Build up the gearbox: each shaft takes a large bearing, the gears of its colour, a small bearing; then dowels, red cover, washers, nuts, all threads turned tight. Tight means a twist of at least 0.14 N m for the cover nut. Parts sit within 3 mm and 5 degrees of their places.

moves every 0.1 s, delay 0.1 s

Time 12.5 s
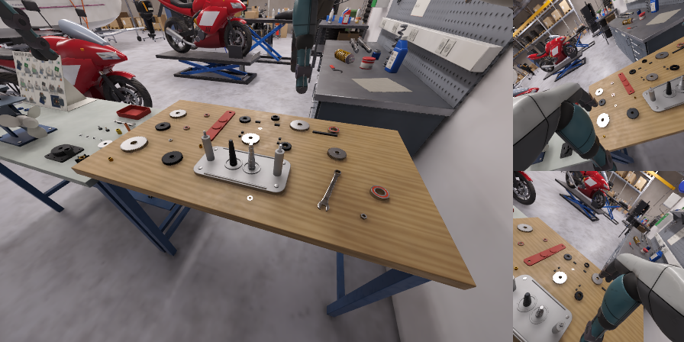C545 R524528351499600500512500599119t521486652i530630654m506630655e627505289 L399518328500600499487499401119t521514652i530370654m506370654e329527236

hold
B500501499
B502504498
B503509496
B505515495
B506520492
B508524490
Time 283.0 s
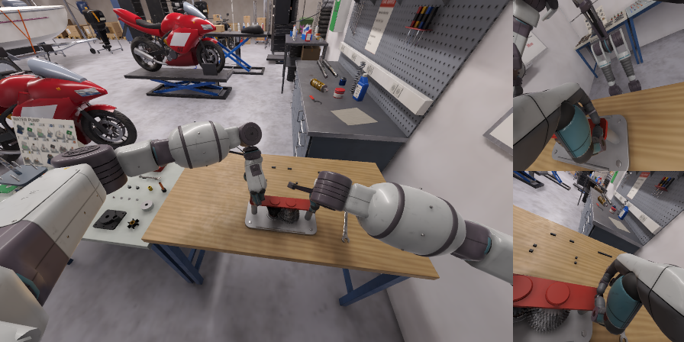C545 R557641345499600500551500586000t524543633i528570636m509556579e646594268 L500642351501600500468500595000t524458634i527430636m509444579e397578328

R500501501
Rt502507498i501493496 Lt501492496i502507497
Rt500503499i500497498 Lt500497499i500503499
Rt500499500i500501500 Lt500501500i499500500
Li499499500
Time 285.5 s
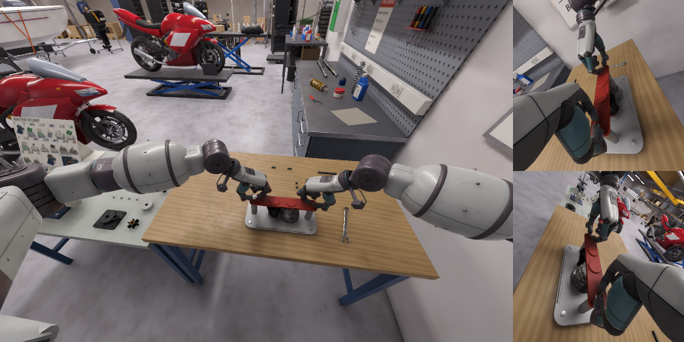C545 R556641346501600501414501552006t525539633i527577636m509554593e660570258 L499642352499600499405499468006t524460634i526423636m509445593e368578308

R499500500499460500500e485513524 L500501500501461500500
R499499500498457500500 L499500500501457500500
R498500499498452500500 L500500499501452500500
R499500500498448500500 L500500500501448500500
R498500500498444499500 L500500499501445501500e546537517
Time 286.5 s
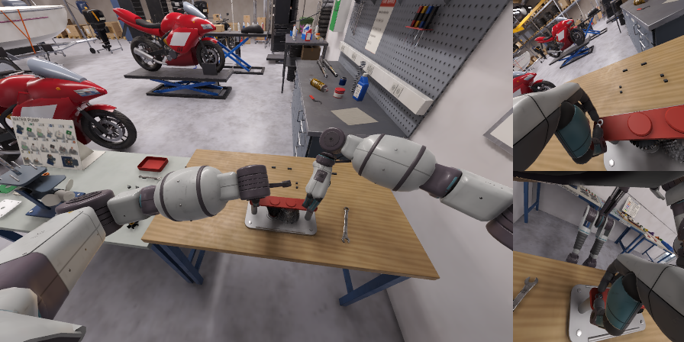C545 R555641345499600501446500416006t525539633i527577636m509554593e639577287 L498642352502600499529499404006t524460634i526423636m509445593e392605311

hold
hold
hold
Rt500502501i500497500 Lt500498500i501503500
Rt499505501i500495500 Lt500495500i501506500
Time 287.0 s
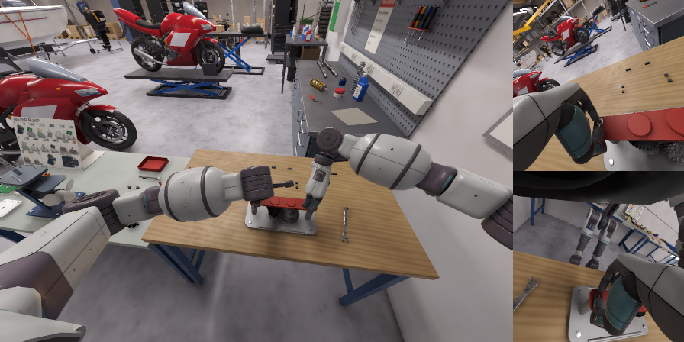C545 R555641345500600500447500415006t525539633i527577636m509554593e638577289 L498642352500600500531500405006t524460634i526423636m509445593e393605312

Ri500495500
Rt500504500i501495500 Lt500501499i501506499
Rt500499499i500495500 Li501506499
Ri501495500 Lt500499499i500501499
Rt501502498i501497498m500500499 Lt500496499i500502498m500500498
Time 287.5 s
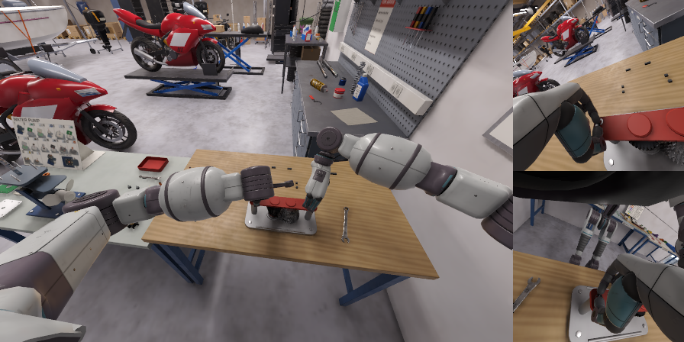C545 R555641345500600500447500415000t524543634i527571636m509554593e638577289 L498642352500600500531500405000t524459633i528430636m509445593e393605312

Rt501505498i501496497m500500497 Lm500500496
R501501501500506500500t501506498m500499496 L500500501500506500500t500495498i500504498
R500501502500526500500t501507498i501494497m500500496e515499483 L501500502500526500500m500500496
R500501502500545500500m500500496 L501500502500545500500t501494498i501505498m500500496e453468488
R501501502501555500500t500507498i501492496m500500496 L500500502500555500500m500500496
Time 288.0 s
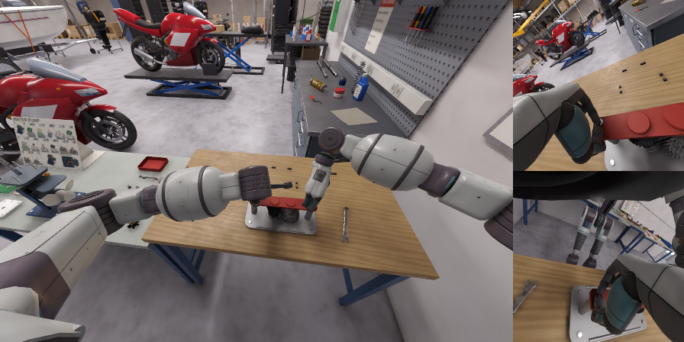C545 R555641345501600500437500423000t524543633i527571636m509554589e640577287 L499642352500600499518499402000t523458633i527430635m509445589e390603311

R501501502501556501500m500500496 L500500502500556499500t502492497i501505498m500500496e451462483
R501501502501553501500t501508497m500500496 L500500502500553499500i501506497m500500496
R501502502501550501500i502491495m500500496e526491459 L500500502500550498500t501491496m500500496
R501502502502546501500 L500500502499545498500i501507497
R501501501502542502500m500501497 L500500502499541498500m500499498
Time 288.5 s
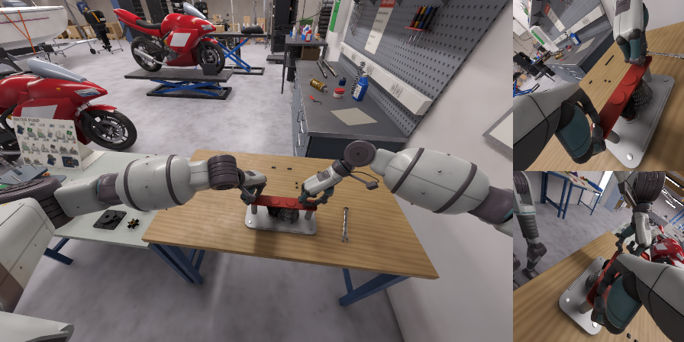C545 R555641346502600499400502503000t525543633i527571636m509554582e654575267 L499642352498600500433499426000t524458634i527430635m509445582e370585306

R501502501502539502500 L500500502499539499500t501490495i501507496m500499498
R501502501501537501500 L501500502499538499500e502478513
R501502500501537500500 L501500502499537499500
R501502500501537500500 L501500502499536499500
R501502500501538500500 L501500502499537500500
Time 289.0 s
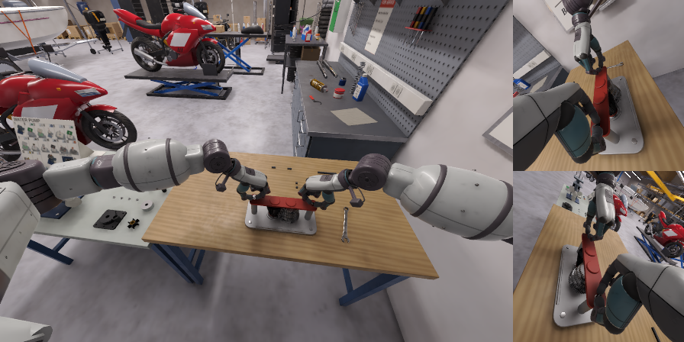C545 R556641346501600499424502565000t525543633i527570636m509555579e660573256 L499642352499600500401499484000t524458634i527430635m509444579e369575310

R501502500501539500500 L501500502500539500500
R501502500502541500500 L501500501500541501500
R500502500502546500500 L501500501499546501500
R500502500501551499500 L501500501499551501500
R500502500501555499500 L501500500499555501500
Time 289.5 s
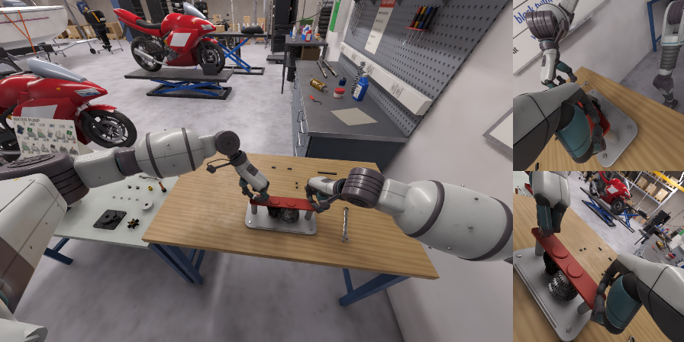C545 R556641346500600499483501599000t525543633i527570636m509555579e658581256 L500642352500600501414499551000t524457634i527430635m509444579e380577319

R500501500501555499500e462538538 L501500500500555501500e550497529
R500501500501540499500 L501500501500540502500
R500501501500519498500 L501500501
hold
L500500501499500501500
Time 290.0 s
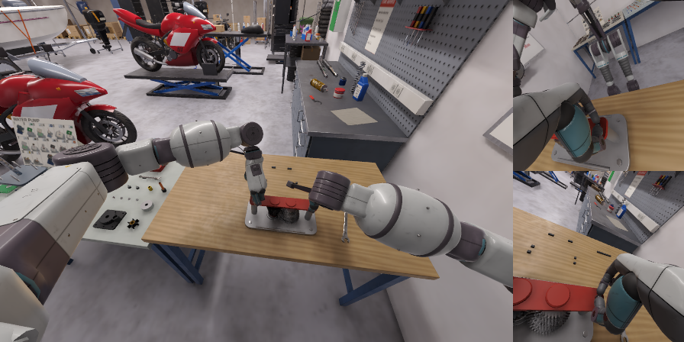C545 R556641345499600500552500585000t524542634i528570636m509555579e645596267 L500642351500600500469500595000t524457633i527429635m509444579e398577329

Lt501494496i501506497
Lt501497498i501504499m500500499
Rm500501499
Rt500504499i500496498 Lt500498499i500502499m500500501
Rt500499500i500501500m500499500 Lt499500500i500500499m500500501
Rm500499501 Lt500501500i500499499
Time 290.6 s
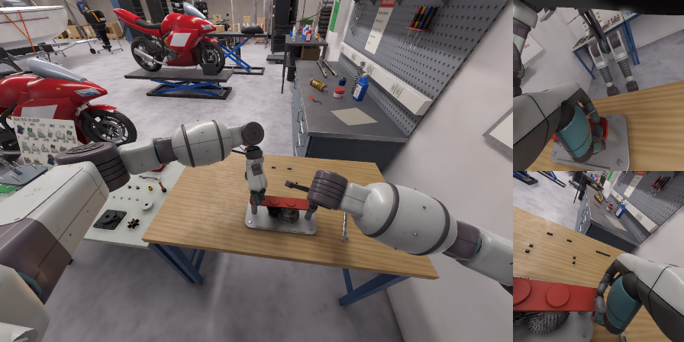C545 R556641346500600500553500585000t524542634i527570636m509556579e644596269 L500641352499600500469500595000t524457633i527429636m509444578e399577329

Rt500499500 Li500499500
Rt500499500i500502500 Lt500502500i500499500
R500501500t500498500i500502500 Lt500503500i500498500
Rt500495500i499504500 Lt500504500i499495500m500500501
Rt501495500 Lt500502500m500501506
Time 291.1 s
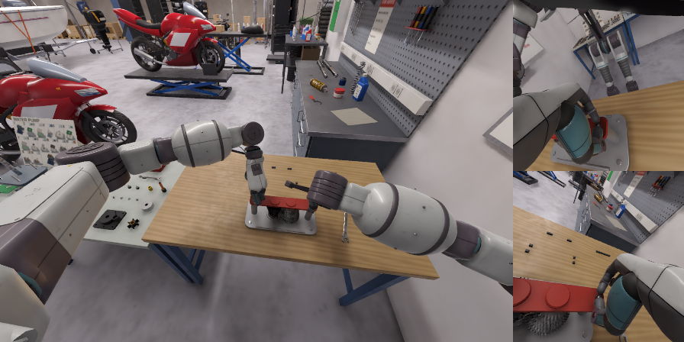C545 R556641345500600500553500585003t524540633i527572636m509555579e644596268 L500642352499600500469500595003t524459633i527427635m509444579e399577329

Rt500498500i499504500m500499504 Lm500500507
Rt500502500m500500507 Lm500500507
R500500500500488500500t500503500m500499509 L500500500500487500500m500500507
R499500501500469500500m500500508 L500500501501466500500m500501506
R500499501500455500500m500500506e532467469 L499500502501449500500e454501474
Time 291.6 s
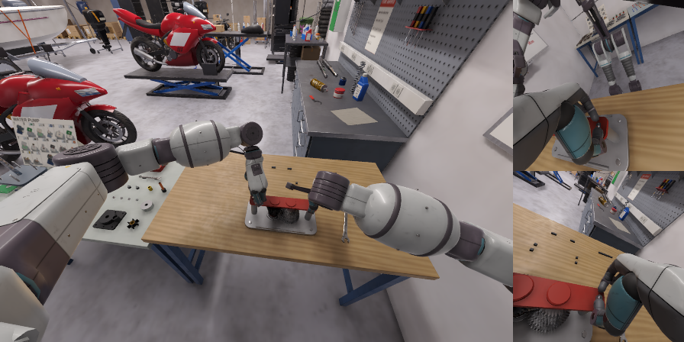C545 R556642345501600500544500590006t524539633i526577636m509554588e645595267 L500642352499600500458500591006t524461633i526423636m509445590e397577328

R499499500500450501500t500501500 L498499501500443499500
R500499500500452501500 L498499501500445498500m500500501
R500501500499455502500 L499501501501450497500e458496471
R500500501499458502500 L500500502501454498500
R501499501499462502500 L499499501501457498500
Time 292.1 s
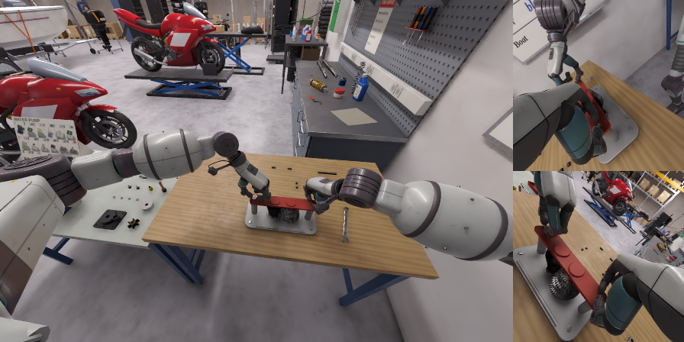C545 R556642346502600499466501594005t524540633i526577636m509554592e658581255 L500642353498600500403498524006t524461633i526423636m509446593e377577316

R501500501499465502500e506480499 L499500500501460498500e478503480
R500499500499466502500e504479506 L499499499501462498500
R499499501499466502500 L499500499501462498500
R500500501499466501500 L499500500501462499500
R500500501499465501500 L499500500501461500500
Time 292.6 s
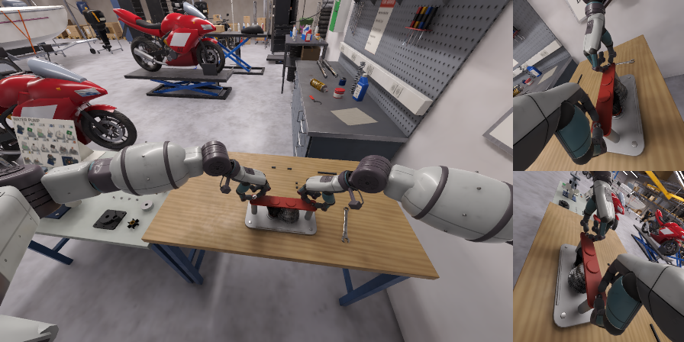C545 R555641346501600500418501558005t524540633i526577636m509554592e660572256 L499642353499600499410499457006t524461633i526423636m509446593e368577308

R499499500499463501500 L500499500501459500500
R499499500499461501500e487503525 L500500499502456500500
R499500500499469501500 L500501499502452500500
R499500501499484501500 L499500499502447500500
L500501498501444501500e549539518
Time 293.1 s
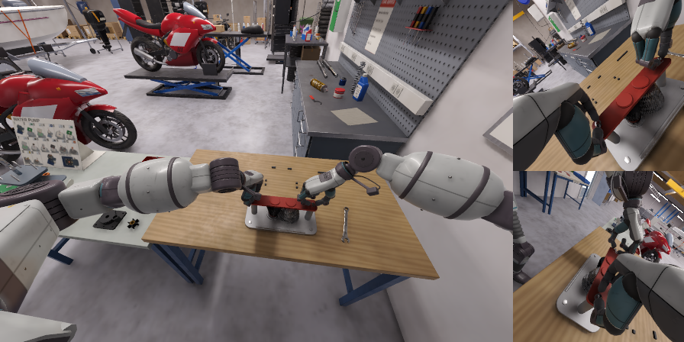C545 R555641346500600501400500505005t524540633i526577636m509554592e656572265 L498642352501600499463499407006t524461633i526423636m509446593e372589306

L501499498501443501500
L502499498501456502500
L501500498501477503500
L500500500
L499500500500499502500
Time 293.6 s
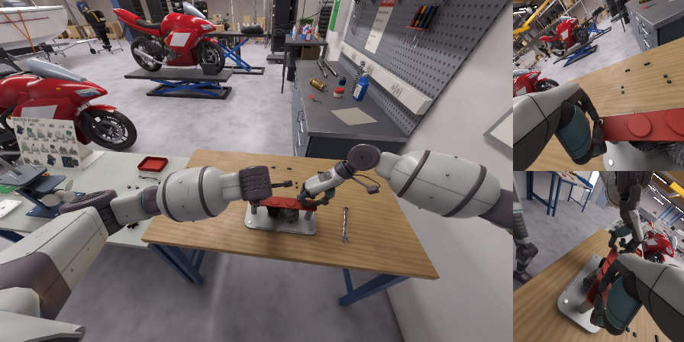C545 R555641346500600500400500504005t524540633i526577636m509554592e655573266 L498642352500600500531500405006t524461633i526423636m509446593e392605312

Le501496502
hold
hold
L501501500500500500500
L500500500
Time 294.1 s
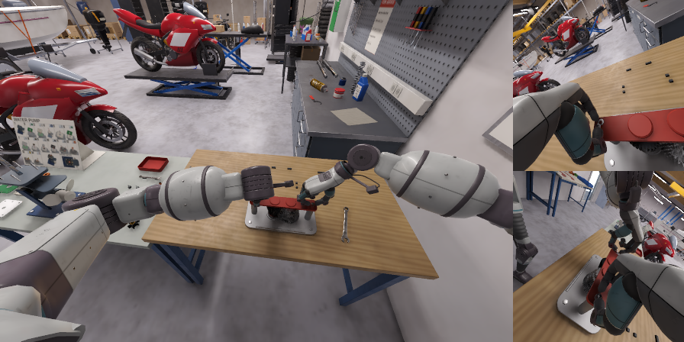C545 R555642346500600500400500504005t524540633i526577636m509554592e655573266 L498642352499600500531500405006t524461633i526423636m509446593e393604313

R500499499
hold
hold
hold
L500501500
L500501499
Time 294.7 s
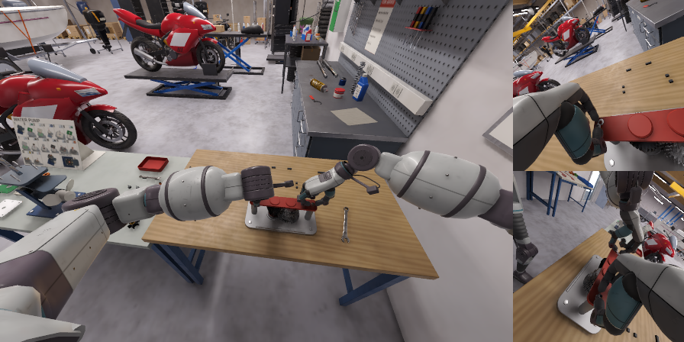C545 R555641346500600500400500504005t524540633i526577636m509554592e655573266 L498642352499600500531500405006t524461633i526423636m509446593e393604313

hold
hold
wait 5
Rt500503500i501496500 Lt500497500i500504500
Rt500504500i501494500 Lt500495500i501505500
Rt500504500 Li501505500
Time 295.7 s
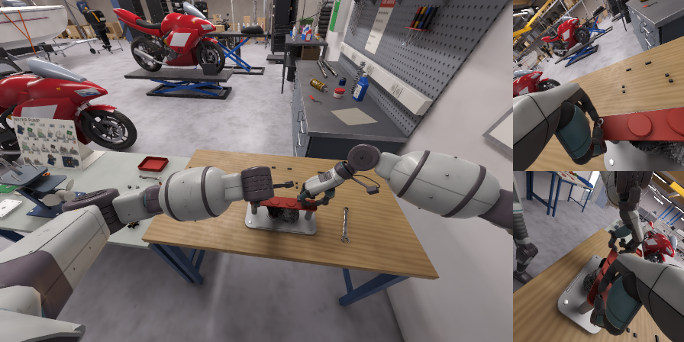C545 R555641346500600500400500504004t524540633i527576636m509554592e655573266 L498642352499600500531500405005t524460633i526424636m509446593e393604313

Rt500504500i500494500 Lt500501500i501505500
Rt500498500i500494500 L500500500i500505500
Rt501502498i501496497 Lt500501500i500501500
R500501500500500499500t501503498m500500498 Lt501496499i501503498m500500499
Rt500507498i501495497m500500497 Lm500500497
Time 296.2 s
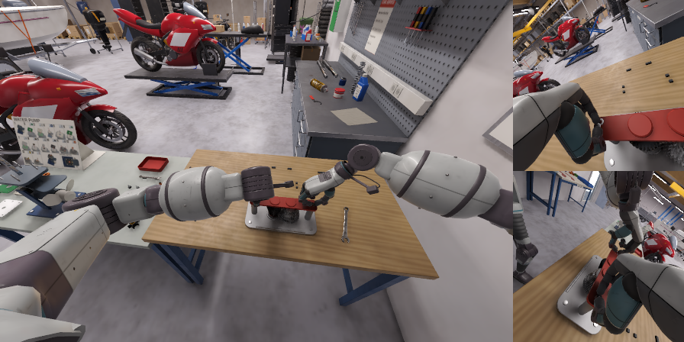C545 R555641346500600500400500504000t524542633i527570637m509554592e656573266 L498642352500600500531500405000t524459633i527430636m509446593e394604313

Rm500500497 Lt500495498i500504498
Ri501493497m500500497 Lm500500497
R500501500500503500500t501507497i501492496m500500497 L500500500500504500500t501495498
R501501501500510500500 L500500500500510500500i501505498m500500498
R501501501500515500500t501508497i502491496m500500498 L500500500500515500500
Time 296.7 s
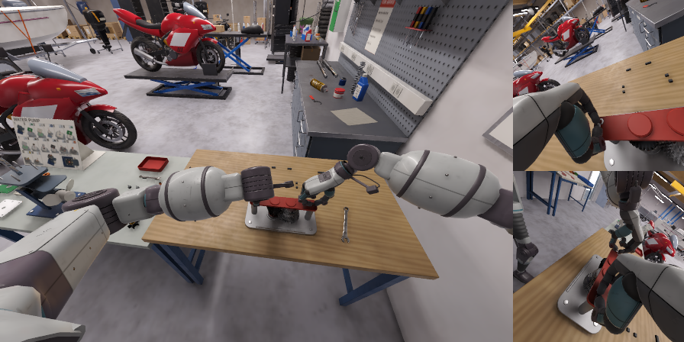C545 R555641346501600500400501505000t524543633i527570636m509554588e655573266 L498642352500600500530500404000t524458633i527430635m509445589e393604313

R501501501500518500500 L500500500500518500500t501494497i501506497m500500498
R501501500501518500500t501509496i502490495m500501498 L500500500500518500500
R501501500501518500500 L500500500500518500500t501493496i502507496m500500498e480486495
R501501500501518501500t501511495i501489494 L500500500500518499500
R501501500500518501500e506496490 L501500500500518499500t501492496i501508496
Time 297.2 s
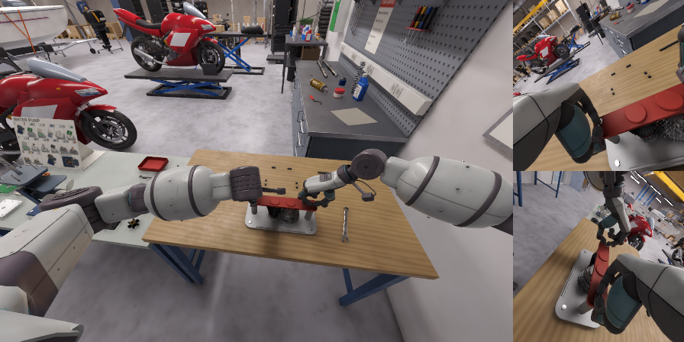C545 R555641346501600500405501533000t524543634i527570636m509555585e659571261 L498642352499600500502500400000t524457633i527430635m509445586e385599311

R501501500500517500500 L501500500500517499500
R501501501500515500500t502512494i503488493m500500498 L501500500500515500500t501491495i501509495m500500499
R501501500501514500500 L500500500499514500500
R501501500501513500500t502513493i503487492 L500500500499513500500t501489495i502510495m500500498
R500502500500513500500 L500500500500513499500
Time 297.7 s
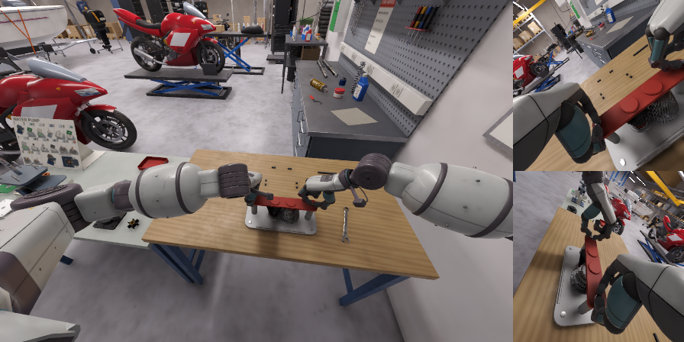C545 R556641346500600500418500557000t524543634i529570636m509555583e661570257 L498642352499600500474500403000t524457633i527430635m509445585e377594308

R500502500500513500500t502514493i501486492m500500499 L500501500500513499500i502511494m500500498e489490496
R500503500500513500500 L500502500500513500500t502488494i502512494
R500503499501513500500t502515493i501485491m500500498 L500502500500513500500t502487493m500500498
R500503499500513500500 L500503500500513500500i503513493
R500503499500513500500t502517492i497485491 L500503500500513500500t502486493
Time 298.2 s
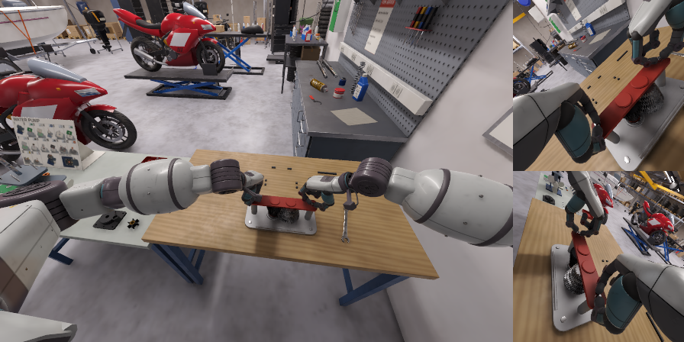C545 R556641346500600500433500574000t524543633i533569636m509555582e661572255 L498642352499600500453500412000t524457634i527430636m509445582e372589306

R499503500500513500500 L500503500500513500500i502514492m500499499
R500503501501513499500t506517492i495486491m500501499e498504501 L501503500500513500500
R501503502501512499500 L500503501500511500500t503485492i503515492
R502503502500510499500t507518491i500483488m500500499 L500503501499509500500
R502504501500508500500 L500503500499508500500t502484491i503516491m500500499
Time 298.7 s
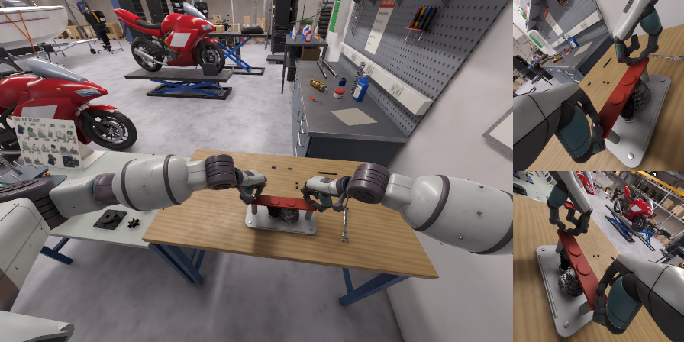C545 R556641346500600500450500587000t522543633i527570637m509556580e661574255 L499642353500600501435500424000t524457633i527430636m509444581e369586305

R502503501500508500500 L500503500500508500500
R501503501500508500500 L501503499500507500500t503483491i500516491m500500499
R501503501500507500500 L501502499500507500500
R501503501500507500500 L501502500500507500500
R501503501500508499500 L500502501500507500500
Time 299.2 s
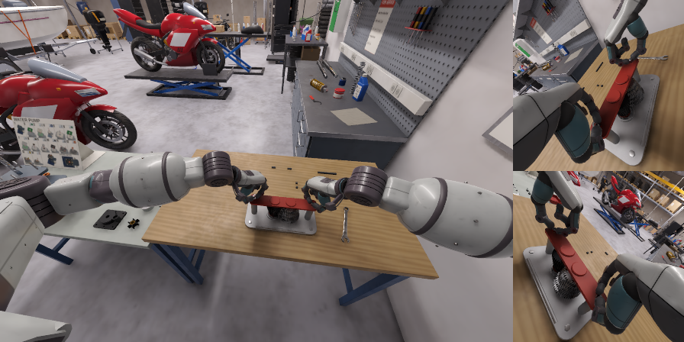C545 R556641346500600500462500593000t523543633i530570637m509555579e660576255 L499642353500600500426500433000t522456633i529430636m509444580e368584305

R501503501500508499500 L499503501500507501500e499493502
R501503501500508500500 L499503501499507501500
R501503501499507500500 L499503501499507500500
R501503501499507500500 L500503501500507500500
R501503501500508499500 L500503501500507500500
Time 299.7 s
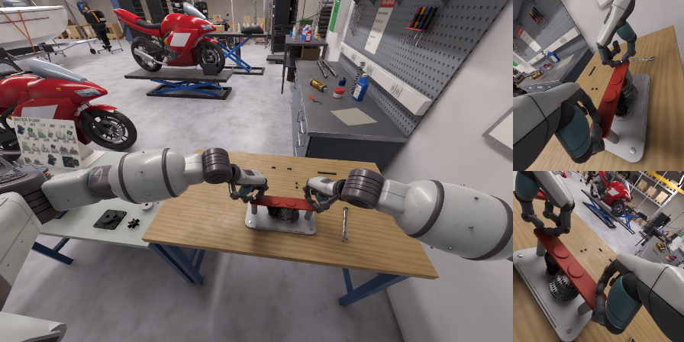C545 R556641346500600500474500597000t523543633i530570637m509555579e659578256 L499642353500600500418500443000t522457634i528430636m509444580e367581306

R501503501500508499500 L500503501500507500500
R501503501500508500500t506518491m500500499 L500503501500507500500
R501503501500507500500 L500503501500507501500
R501503501500508500500 L500503501499507501500
R501503501500508500500 L500503501499507500500
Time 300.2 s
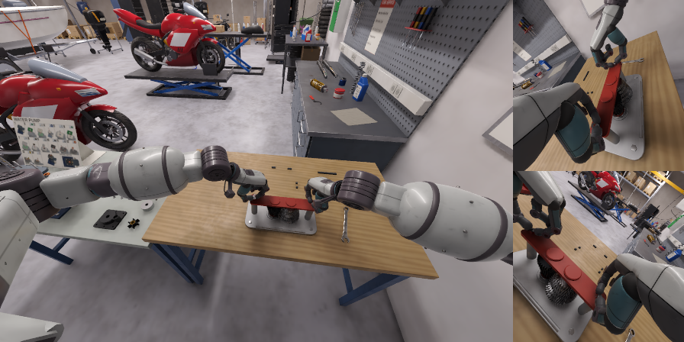C545 R556641346500600500486500599000t523543633i530570637m509555579e658580257 L499642353500600501411500454000t523457634i528430636m509444580e367579307

R501503501500508500500 L500503501500507500500
R501503501499507499500e497502507 L500503501500507500500t506483491i503517490m500500499
R501503501499508499500t507519491i501482488 L500503501500507500500
R501503501500508499500 L500503501500507500500
R501503501500508500500 L500503501500507501500
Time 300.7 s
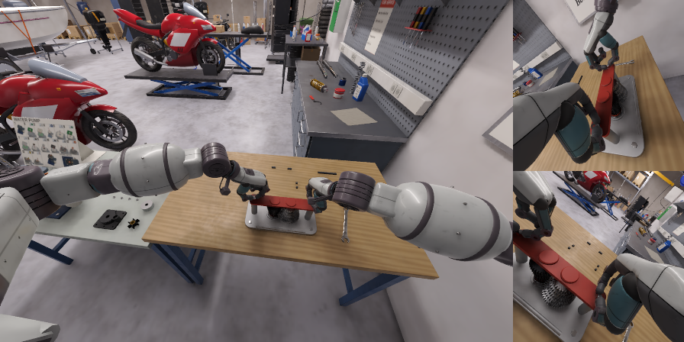C545 R556641346500600500498500600000t522543633i529570637m509555579e656581259 L499642353500600500406500465000t523457634i527430636m509444579e367578307

R502503501500508500500 L500503501499508501500
R502503501500508500500t509519491 L500503501499508500500e502495504
R502503501500508499500 L500503501500507500500
R502503501499506499500 L500503500500507500500
L500503500500507501500
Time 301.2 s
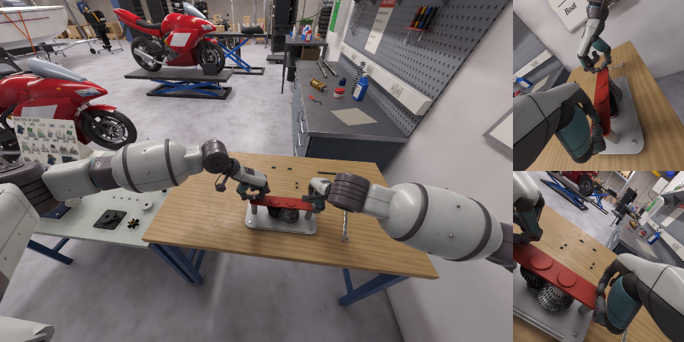C545 R556641346500600501511499599000t522543634i529570637m509555579e654584261 L499642353500600500403500477000t524457634i527430636m509444579e368576309

L500503500499507501500
R502503500500501500500 L500503500500507501500
L500503500500506500500
hold
hold
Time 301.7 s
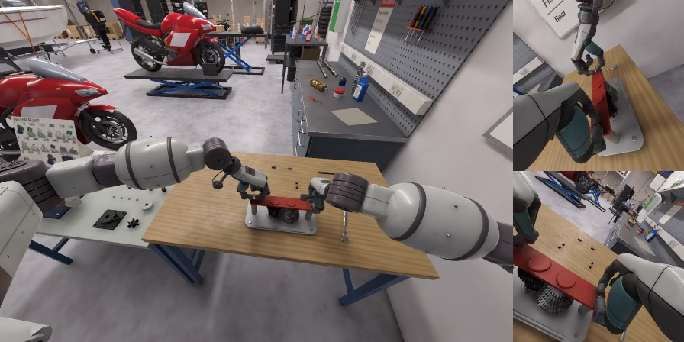C545 R556641346500600500513500599000t522543634i529570637m509555579e654584261 L500642352500600501401500489000t524457634i527430636m509444579e369575310

hold
Rt505510496i500491495 Lt502491496i502508496
Rt500499500i500499500 Lt500499500i500501500
Ri500501500 Lt500501500i500499500
Rt500499500 L500503500
Rt500499500i500501500 Lt500502500i500498500
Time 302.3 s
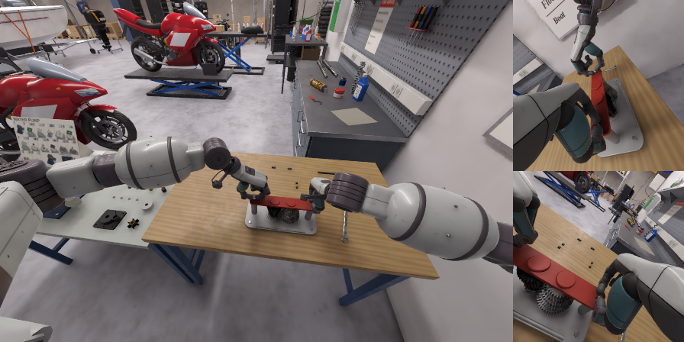C545 R556641346500600500513500599000t522542633i528570637m509555579e654584261 L500642352500600500401500489000t524458634i527430636m509444579e369576310

Rt500498500i500502500 Lt500502500
Rt500494500i500506500m500500501 Lt500506500i499494500m500500501
Rt501491501i499512499m500499507 Lt500508500i498491500m500501506
Ri498510499 Li499491500m500502509
Rt502498500i498505499m500500507 Lt500502499m500502509
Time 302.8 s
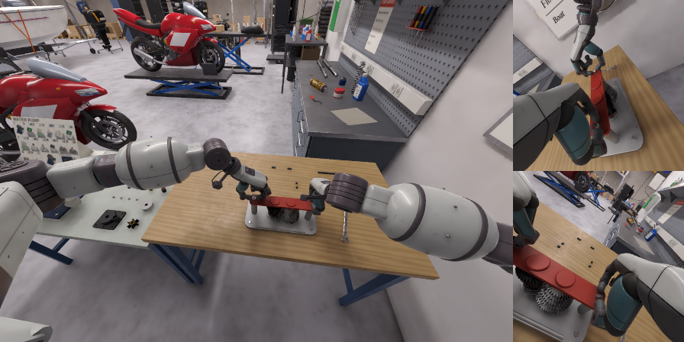C545 R556642345500600500514500599010t522536634i528577636m509555581e654585261 L499642352500600500401500489009t524464634i526423636m509445581e369576310

Rt501501499m499500507 Lt500499499i500498499m500500507
Ri499499500m499500506 Lm500499505
Rm500500504 L500500500
R499499500m500500502 L500498500
L500497500
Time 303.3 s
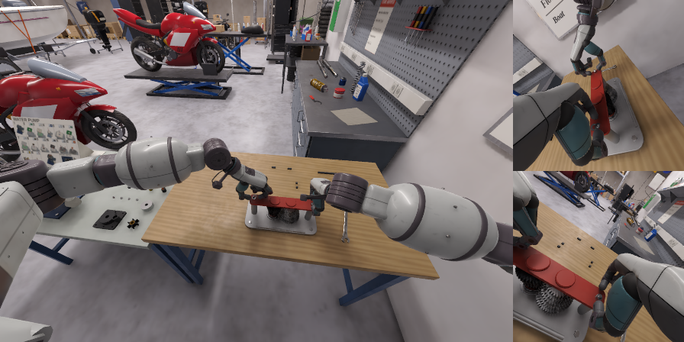C545 R556642345500600500514500599013t524534633i526582636m508554592e654585261 L499642352500600500401500489013t524465633i526418635m509446592e369576310

R500499500m500500501
hold
R500500500
hold
R501498500 L501499500
R505490500 L504491499
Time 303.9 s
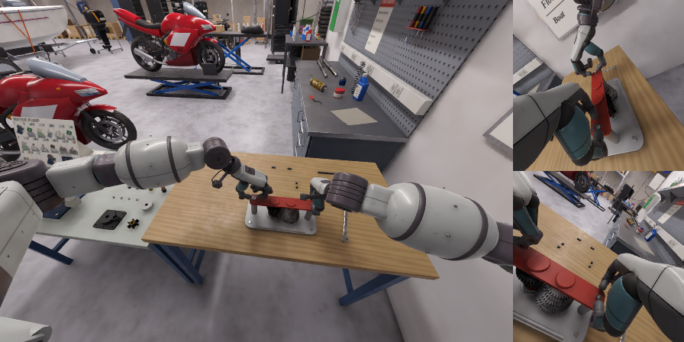C545 R556641345500600500514500599013t524534633i526582636m508554593e654584261 L499641352500600500401500489013t524465633i526418635m509446592e369575310

R512480500500499500500 L511482498500499500500
R528474500500496500500 L527480496500493500500
R545475499500493500500e526465463 L542486494500486500500
R557479499500491500500e529460453 L552492493500481500500
R560483499499490501500e526461449 L555495493500480500500
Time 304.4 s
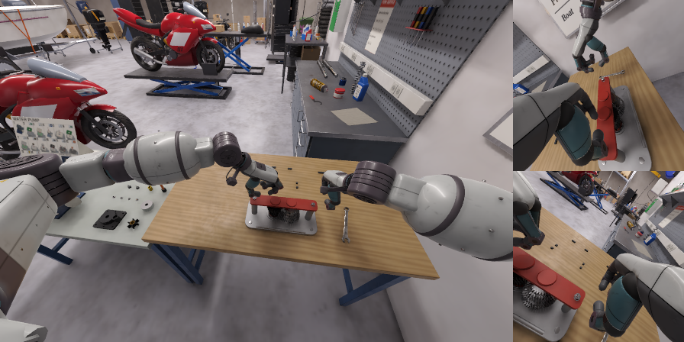C545 R569631346501600500507500600013t524534633i526582636m508554593e660576254 L511635351500600500403500477013t524465633i526418635m509446592e375575315

R560485500499490501500e521465449 L555498492500480500500
R560484501500490501500 L554498493500480500500
R558486500500491500500 L554499493501480500500
R554490499500492500500 L554500493501480500500e558520521
R541497500500494501500 L552500493501481500500e559517518
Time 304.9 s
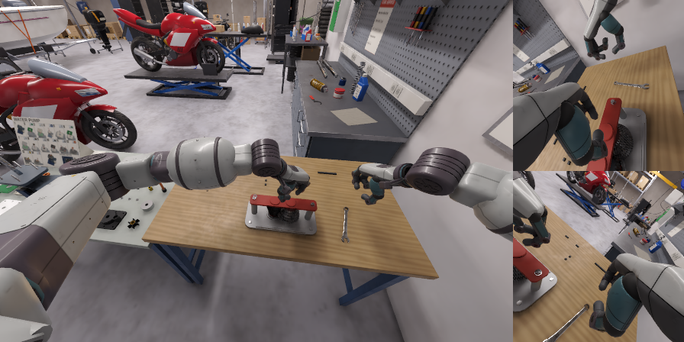C545 R598624346501600500491500600013t524534633i526582636m508554593e670559230 L538633348500600499416499446013t524465633i526418635m509446592e398584326

R527504500500496501500 L548502494501483500500e556515514
R512505500 L536507495501488500500
R504503500 L522510497501492500500
L509508499
hold
